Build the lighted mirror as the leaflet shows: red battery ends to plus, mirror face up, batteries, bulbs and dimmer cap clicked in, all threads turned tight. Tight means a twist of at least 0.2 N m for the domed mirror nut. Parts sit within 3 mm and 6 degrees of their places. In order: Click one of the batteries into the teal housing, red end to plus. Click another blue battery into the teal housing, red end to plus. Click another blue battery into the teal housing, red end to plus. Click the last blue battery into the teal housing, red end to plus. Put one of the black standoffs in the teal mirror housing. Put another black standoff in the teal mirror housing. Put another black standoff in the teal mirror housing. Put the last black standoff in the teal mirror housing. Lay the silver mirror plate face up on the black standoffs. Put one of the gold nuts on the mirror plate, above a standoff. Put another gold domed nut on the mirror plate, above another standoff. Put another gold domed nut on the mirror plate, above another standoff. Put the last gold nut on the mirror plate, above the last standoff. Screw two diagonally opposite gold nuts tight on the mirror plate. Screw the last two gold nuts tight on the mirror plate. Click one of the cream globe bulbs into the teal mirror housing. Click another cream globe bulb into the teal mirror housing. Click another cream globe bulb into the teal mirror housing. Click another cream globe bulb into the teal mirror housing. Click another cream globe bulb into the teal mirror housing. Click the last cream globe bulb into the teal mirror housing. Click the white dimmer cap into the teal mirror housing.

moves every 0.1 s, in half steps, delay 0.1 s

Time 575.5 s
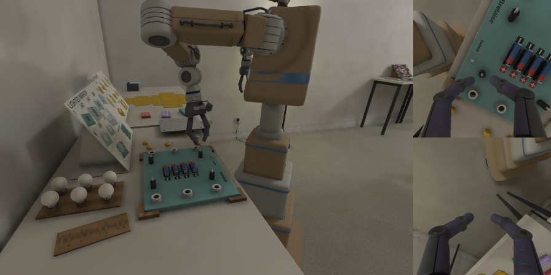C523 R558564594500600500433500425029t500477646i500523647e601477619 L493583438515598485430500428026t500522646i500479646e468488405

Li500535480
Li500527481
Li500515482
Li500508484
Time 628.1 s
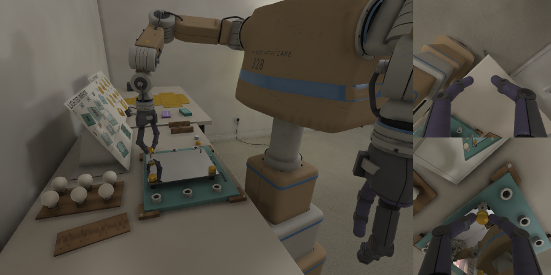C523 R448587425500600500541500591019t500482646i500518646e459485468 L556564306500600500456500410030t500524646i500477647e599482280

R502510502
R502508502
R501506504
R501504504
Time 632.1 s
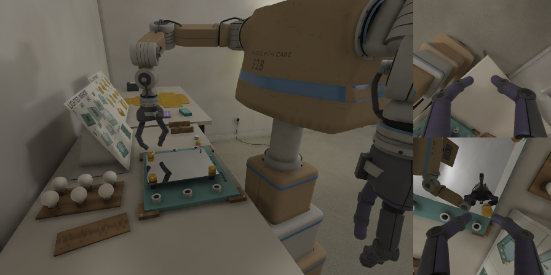C523 R453582426500600500426500432035t500474646i500525646e458490475 L556564304500600500460500409030t500524646i500477647e599483280

R539492519502408500500
R539494519502408500500e501486504
R537494521500410500500e503482506
R539496521500408498500
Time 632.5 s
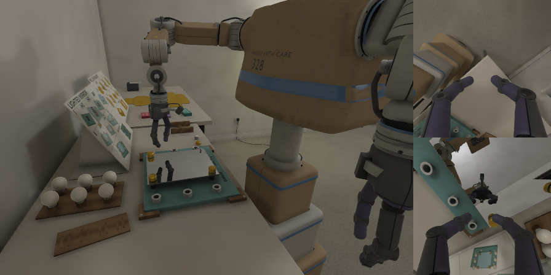C523 R460581430500600500485500401036t500473646i500526646e458486478 L556564305500600500460500409030t500524646i500477647e599483280

R539496519500410498500
R539498519500410500500
R537498519500410500500
R539498519502408500500
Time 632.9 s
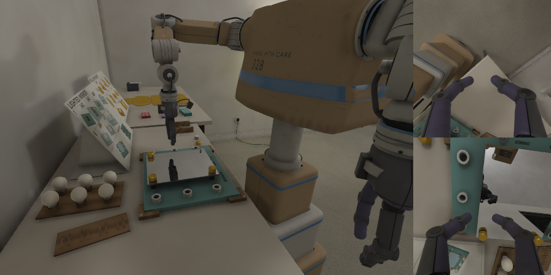C523 R469581434500600500550500413036t500473646i500526646e458485480 L556564305500600500460500409030t500524646i500477647e599483280

R537498519502410500500e501492494
R539498521500408500500e502492498
R539498519500408500500
R539498519500410500500
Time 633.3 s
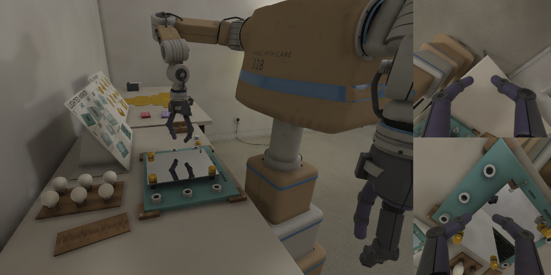C523 R476581437500600500593500463036t500473646i500526646e458484479 L556564305500600500460500409030t500524646i500477647e599483280

R535498517502416498500
R531498516502430498500
R522498511500450500500 L500498502
R513498508500470500500
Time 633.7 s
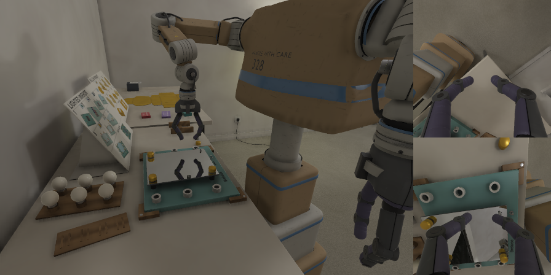C523 R483581440500600500598500519036t500473646i500526646e458484479 L556564305500600500460500409030t500524646i500477647e599483280

R507498505500486500500
hold
hold
R502498502500500500500
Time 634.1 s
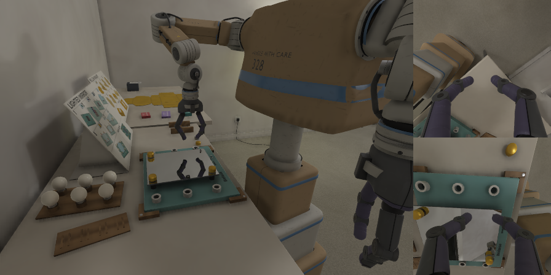C523 R484581441500600500596500528036t500473646i500526646e458484479 L556564304500600500460500409030t500524646i500477647e599483280

B501498491
B503495476
B505491459
B506488446
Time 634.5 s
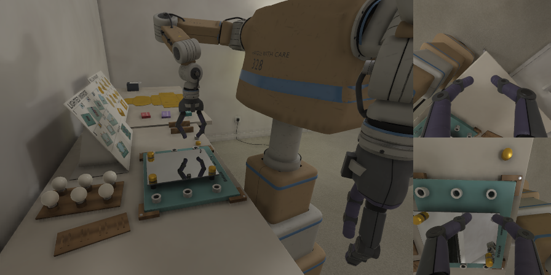C523 R484581447500600500597500522036t500473646i500526646e460484487 L547564306500600500454500411030t500524646i500477647e588483279

B507486436
B507485433
B507485434
B507486440
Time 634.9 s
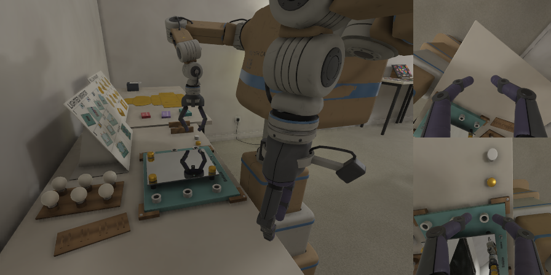C523 R486581467500600500600500503036t500473646i500526646e470484510 L521564317500600500438500422030t500524646i500477647e556483282

B506489451
B504492466
B502497485
hold
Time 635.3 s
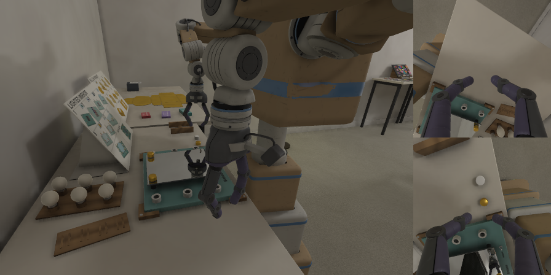C523 R489581478500600500600500493036t500473646i500526646e477484522 L507564325500600500430500429030t500524646i500477647e539483286

hold
hold
hold
hold
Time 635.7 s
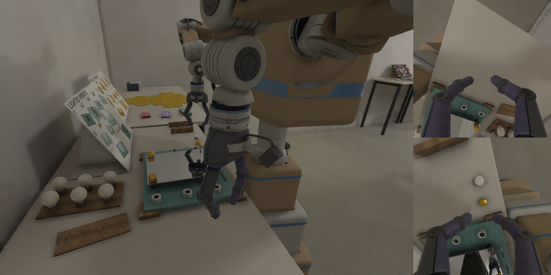C523 R489581477500600500600500493036t500473646i500526646e477484522 L507564325500600500430500429030t500524646i500477647e539483286

hold
hold
R502506502
R502518502
R505534503
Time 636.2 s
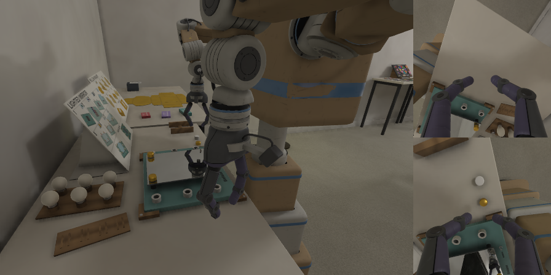C523 R489582477500600500600500493036t500473646i500526646e477486522 L508564325500600500430500429030t500524646i500477647e540483286

R505548503
R505558503
R505560503
R505556503
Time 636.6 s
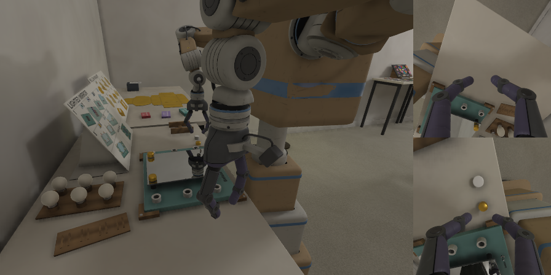C523 R489593478500600500600500493036t500473646i500526646e477496521 L508564325500600500430500429030t500524646i500477647e540483286

R502548502
R502534502
R502522502
R502510502
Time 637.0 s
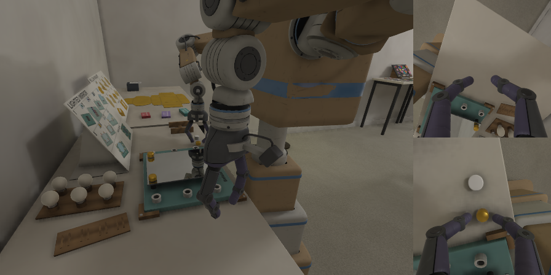C523 R490602478500600500600500493036t500473646i500526646e477503520 L508564325500600500430500429030t500524646i500477647e540483286

hold
hold
Rt500505500i500496500
R502498500
hold
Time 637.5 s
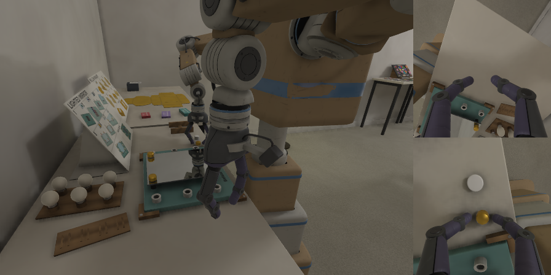C523 R490603478500600500600500493033t500475646i500524646e477503520 L508564325500600500430500429030t500524646i500477647e540483286

R502498500t500505500i500496500
Ri500496500
Rt500504500
Rt500505500i500496500
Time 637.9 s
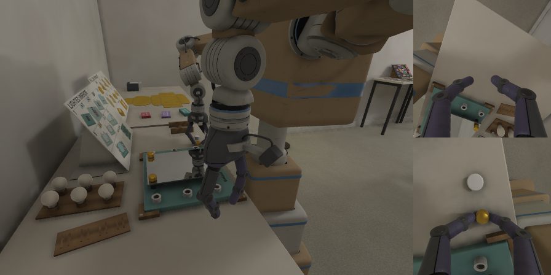C523 R490603477500600500600500493023t500481646i500520646e477503520 L508564325500600500430500429030t500524646i500477647e540483286

Rt500503499i500497499
Rt500505498i500492497
R502498502t500508496i500487495
R502488502i500488496
R502474502500498500500t500507498i500490497
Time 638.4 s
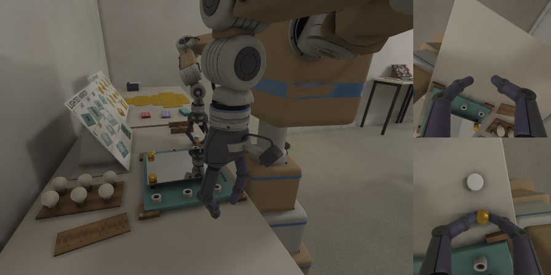C523 R490602477500600500600500493020t500482645i500519646e477502520 L508564325500600500430500429030t500524646i500477647e540483286

R502460498500478500500t500503499i500494498e493464495
R503448492500456500500i500495499
R504442473500436500500t500503499
R506442457500422500500t500504499
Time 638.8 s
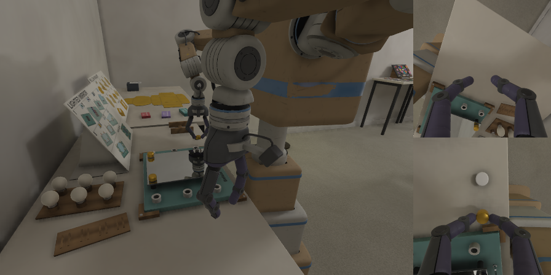C523 R490592475500600500598500522021t500482646i500519646e476494518 L508564325500600500430500429030t500524646i500477647e539482286

R508452440500416500500t500505499i500493498
R508468430502416500500t500506498i500491497
R509482424502416500500i500490497e487484411
R509490422500416500500t500507497i500489496e493486412
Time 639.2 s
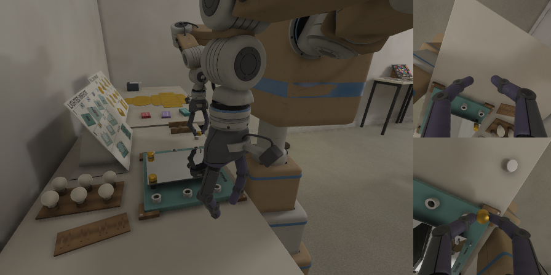C523 R491585460500600501567500575020t500482646i500519646e472488501 L508564324500600500430500429030t500524646i500477647e539483286

R509496422498416500500t500508497i500488496e499490419
R511498422498416500500
R510498432500426500500
R508498442500436500500
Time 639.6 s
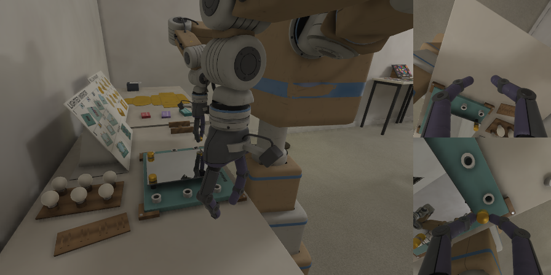C523 R493585444500600501513499599020t500483645i500519646e473487484 L508564324500600500430500429030t500524646i500477647e539482286

R504498461498456500500
R503498477498474500500
R503496492498488500500t500506498i500490497
Rt500503499i500494498
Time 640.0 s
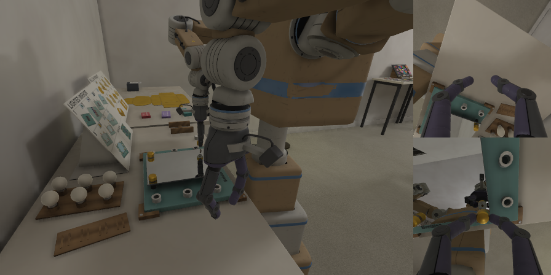C523 R494585438500600500490500600020t500482645i500519646e474486478 L508564325500600500430500429030t500524646i500477647e539482286

R502498502i500495499
Rt500503499
hold
hold
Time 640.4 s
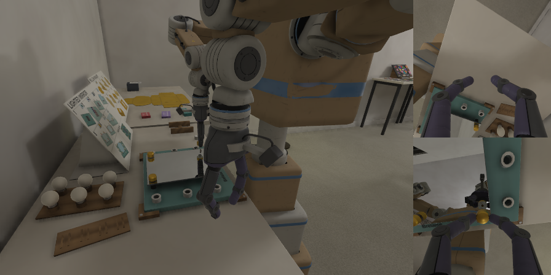C523 R494585438500600500490500600021t500482646i500519646e474487478 L508564324500600500430500429030t500524646i500477647e539482286

hold
R503498504
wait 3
R502508502
R504516501
R504518501
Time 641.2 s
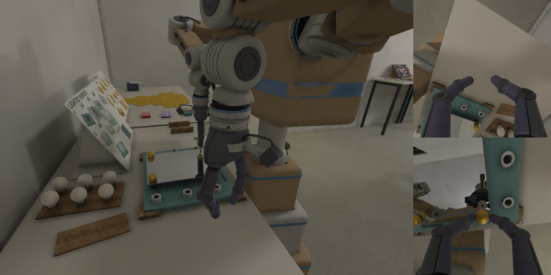C523 R494586438500600500490500600021t500482646i500519646e474488478 L508564324500600500430500429030t500524646i500477647e539482286

R502514502
R500510502
R502506502
R502504502
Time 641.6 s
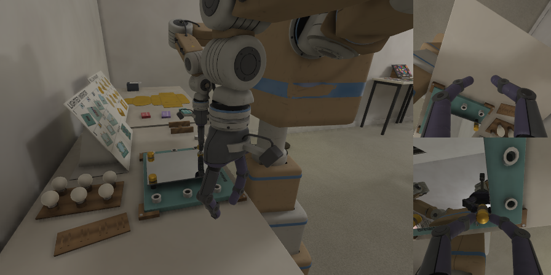C523 R494590437500600500490500600021t500482646i500519646e474490478 L508564324500600500430500429030t500524646i500477647e539482286

R502504502
R500504502
R500502502500506500500
R500500502500544500500
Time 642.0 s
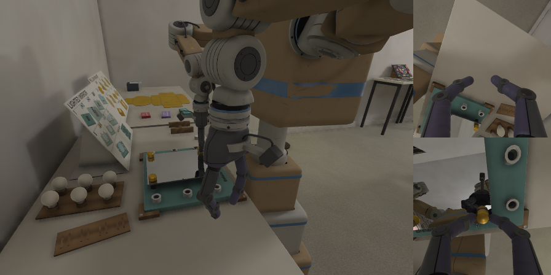C523 R494591437500600500491500600021t500482646i500519646e474491478 L508564324500600500430500429030t500524646i500477647e539482286

R500498502500586500500
R500498502500608500500
R502498502500608502500t500504499i500493498
R502498502500608502500t500505499i500492497e500516502
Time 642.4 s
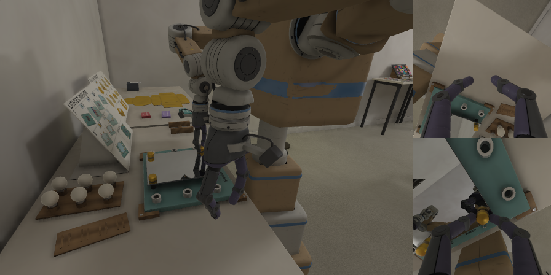C523 R494591437500600500549500587021t500482646i500519646e474495479 L508564325500600500430500429030t500524646i500477647e539482286

R502498502500612500500t500506498i500490496
R500498500498612500500t500507498e500500500
R500498502498610500500t500508497i500488496e500492498
R500498502500612500500
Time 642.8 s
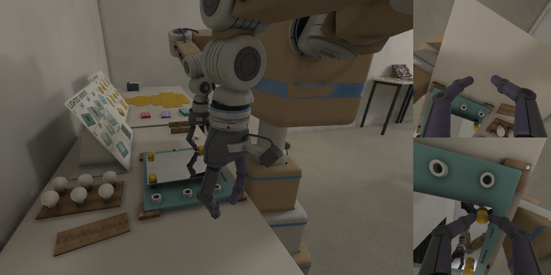C523 R493591437500600500597500525020t500483646i500519646e474496480 L508564325500600500430500429030t500524646i500477647e539483286

R500498502500612500500e500500500
R500498502500612500500e500498500
R500498502500612500500
R500498502500610500500e500496498
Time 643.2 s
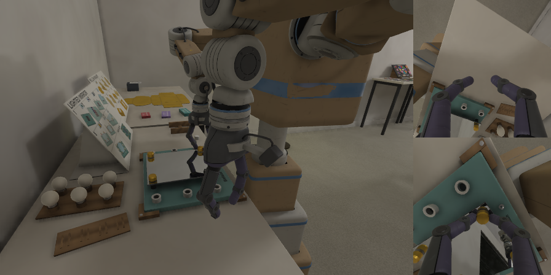C523 R493591438500600500585500447019t500483646i500519646e474497480 L508564324500600500430500429030t500524646i500477647e539483286

R500498502498612500500
R500498502498612502500e500504502
R500498502500612500500e500492498
R501498504500612500500
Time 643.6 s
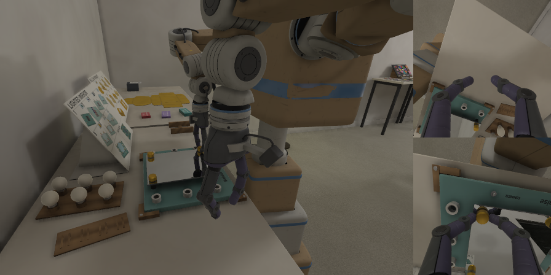C523 R493591438500600500520500402019t500482646i500518646e474496480 L508564325500600500430500429030t500524646i500477647e539483286

R503498504500612500500e500508502
R503496504500610500500
R501498504500602500500e500496500
R500498502500568500500
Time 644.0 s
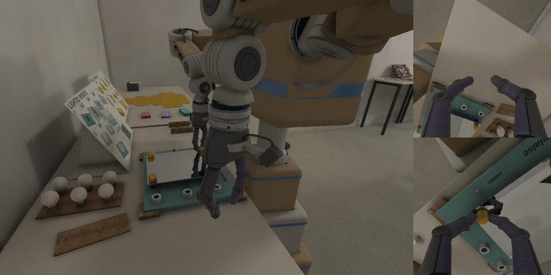C523 R494591438500600500443500418019t500482646i500518646e474497480 L507564324500600500430500429030t500524646i500477647e539483286

R500496502500526502500
hold
hold
Rt500506498i500492497 L494500513500488500500t500502500i500498500
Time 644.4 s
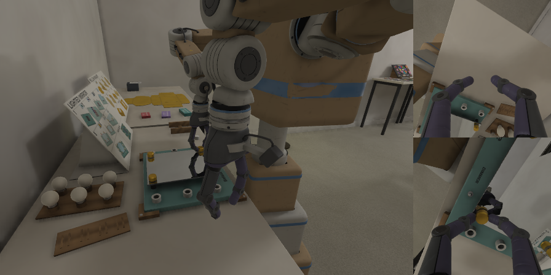C523 R493591438500600500428500431019t500482646i500518646e474497480 L508564324500600500430500429030t500524646i500477647e539482286

R502498502500492500500t500502499i500497499 L484504527500474500500e464480515
R500496502500454500500t500499500i500501500e499486496 L464512548500450500500e430464534
R500496502500412500500t500497500i500503500 L449518566500428500500
R502496502500392500500t500497500i500504500 L437524584500410500500
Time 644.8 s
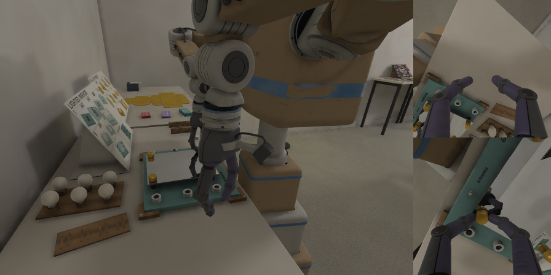C523 R493591438500600500444500417022t500480646i500519646e474495479 L502566331500600500451500413034t500526646i500475647e526477293

R504496501500388498500e502478488 L431528597500398502500
R504494499500386498500t500498500 L426528602500394502500
R504496499500386500500t500498500 L426528602500392502500
R504496501500388500500i500501500 L427528599500392502500e422522592
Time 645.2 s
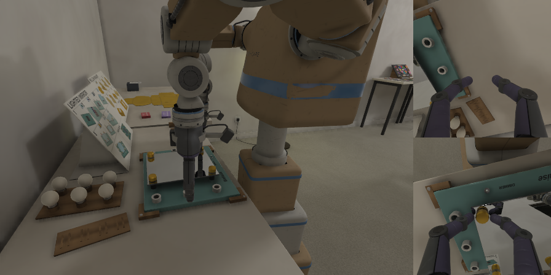C523 R493590437500600500522500403028t500477646i500522646e474490477 L487573351501600499521499402034t500526646i500475647e503480311

R505498503500386500500 L426530602501392504500
R502496502500388500500e504474487 L425530600501394504500
R502498502500386500500 L427530599502394502500
R500498502500388500500 L432526591502402502500
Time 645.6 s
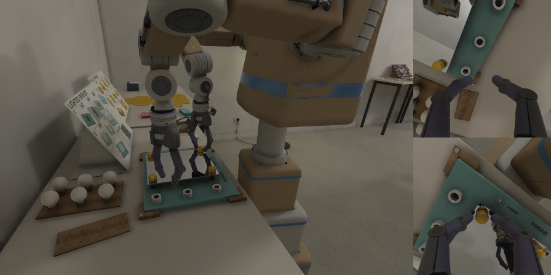C523 R494590438500600500587500451030t500476646i500523646e475486474 L471580371501600499584499446034t500526646i500475647e491486333

R502498502500388500500 L443522579500414502500
R502496502500388500500 L460514556501440504500
R502496502500386500500e500498502 L475510536501460504500
R504498501500388500500 L490514516500480502500
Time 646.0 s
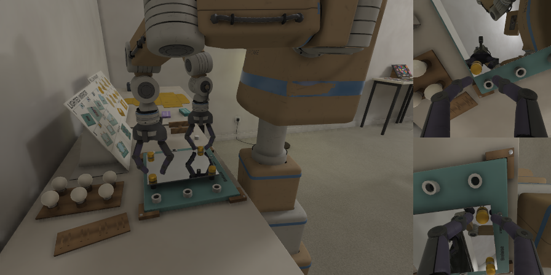C523 R493590438500600500595500530030t500476646i500523646e476483473 L459584386501600500600499497034t500526646i500475647e487493347

R502498502500388500500e499500504 L499522504
R500496500500386500500 L502524500500500502500
R500498500500388500500 L502524498
R502498500500388502500e498506502 L504514499
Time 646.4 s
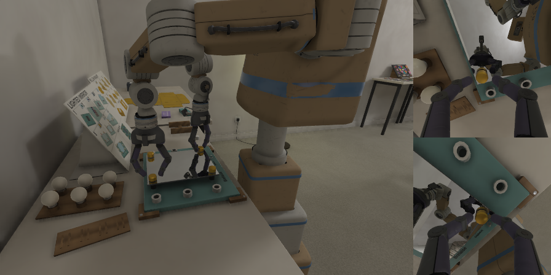C523 R493590438500600500543500590030t500476646i500523646e476482472 L459589387500600500600500503034t500526646i500475647e487497349

R502498502500388500500
R502498502500388500500e499506504 L502498502
R502498500500388500500e497504507 L502498500
R502498500500388500500
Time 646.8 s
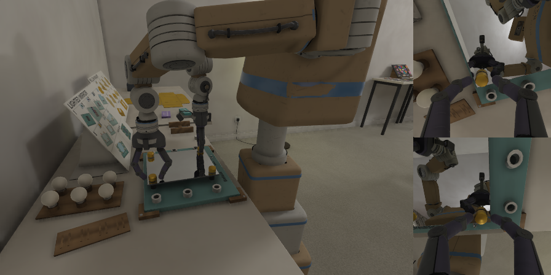C523 R494591438500600500463500593030t500476646i500523646e476483473 L459591387500600500600500502034t500526646i500475647e487498349

R502498500500386500500e497500507
R502498502500386500500
R502498502500388500500
R500498500500386500500
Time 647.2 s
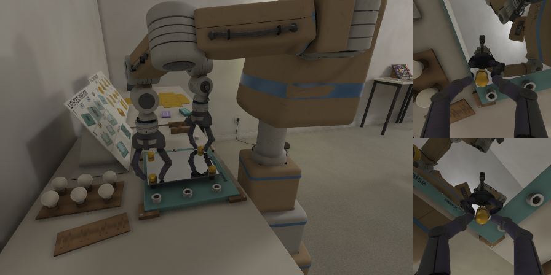C523 R493591438500600500407500536030t500476646i500523646e476482472 L459591387500600500600500502034t500526646i500475647e487498348

R502498500500396500500
R502498500500436500500
R502498502500474500500
hold
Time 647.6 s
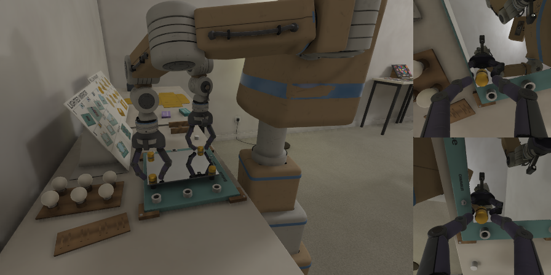C523 R493591438500600500403500477030t500476646i500523646e477480470 L459591387500600500600500502034t500526646i500475647e487498348

hold
Rt500505500i500496500 Lt500494500i500506500
R504498499 L502496502t500489500
Rt500505500 Lt500495500i500506500
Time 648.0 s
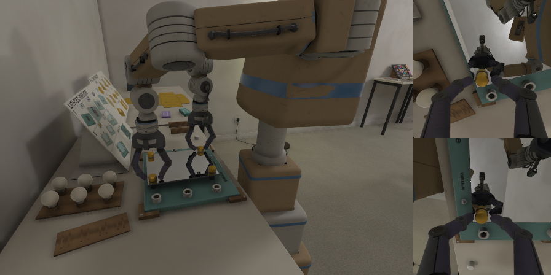C523 R494591438500600500403500476025t500479646i500521646e477480470 L459591387500600500600500502025t500520646i500479647e487498349

Rt500499500i500496501 L502496502t500495500i500506500
Rt500499500 Lt500496499i500504499
Rt500504499i500496499 Lt500490496i500512495
Rt500511497i500488495 Lt500485493i500520491
Rt500516494i500481491 Lt500483493i500522490
R502496502500508500500t500515494i500479491 L502496502500508500500
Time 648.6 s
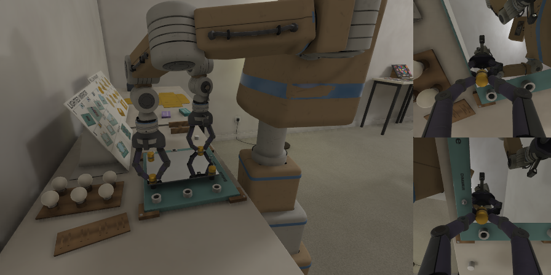C523 R494591438500600500403500477020t500481646i500518646e477480470 L459591387500600500600500502019t500518646i500482646e487498349

R502496502500548500500t500516494i500478491 L502494502500548500500i500522491e497482510
R502496502500590500500 L500494502500590500500
R502496502500612500500i500479491 L502494502500612500500
R502496502498616502500 L502494502500616500500
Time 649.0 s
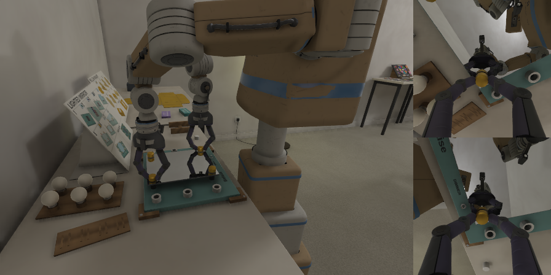C523 R494591438501600500402501519018t500483646i500517646e476483472 L458591387500600500592500460018t500517646i500483646e487494350

R502496502500618502500 L502494502500618500500e498472516
R502496502500616500500 L502494502500616500500
R502496502500614500500 L502494502500614500500
R502496502500616500500 L502494502500616500500
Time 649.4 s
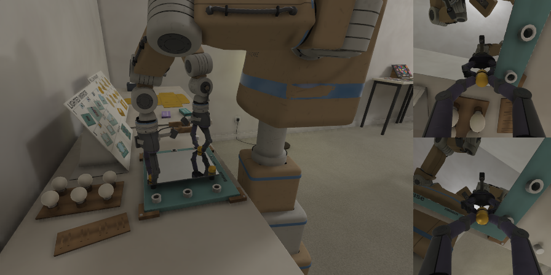C523 R494591438500600500450500587018t500482646i500517646e475488475 L458591387500600500530500405018t500517646i500483646e487488353

R502496502500614502500e497514510 L504494501500614500500e499496504
R504496501500614502500 L505494503500614500500e498506500
R504496501500618500500 L504496501500618500500
R504496501500618500500 L504494501500616500500e498500502
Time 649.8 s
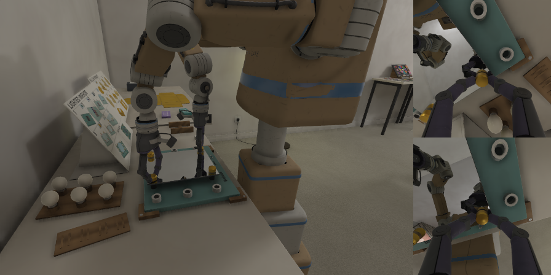C523 R494591438500600500531500595018t500483646i500517646e474492477 L458591387500600500449500414018t500517646i500483646e487487353

R504496501500616500500 L504494501500616500500e498506498
R504494501500616500500 L504496501500618500500e500506502
R502494500500618500500 L504494499500618500500e499498504
R502496500500616500500e499506504 L504494499500616500500e499500504
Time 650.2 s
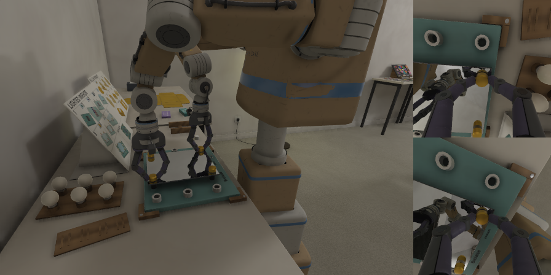C523 R494591438500600500592500539018t500482646i500517646e474496479 L459591387500600500402500482018t500517646i500483646e487488353

R502496500500616502500e500496500 L504494499500616500500e500504498
R504494499500616502500 L504494499500616502500e500502498
R504494499500614500500e500500502 L502494500500614502500e500500500
R502496500498614500500e500494502 L502494498500614500500e500498502
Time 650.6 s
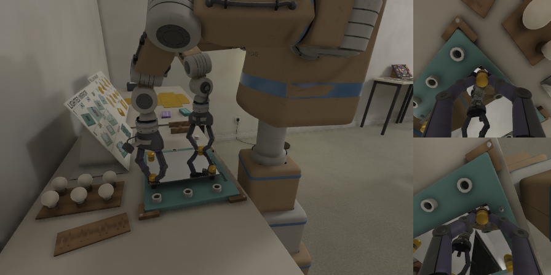C523 R494591438500600500590500457018t500482646i500517646e474497479 L459591387500600500421500561018t500517646i500483646e487488353

R502496500500618500500 L502494498500618500500e500502502
R502494500500616500500e498498502 L502494500500616500500e499502506
R502496500500616500500e498494502 L502496500500616500500e501502506
R502496500500618500500 L502494500500618502500e500498502
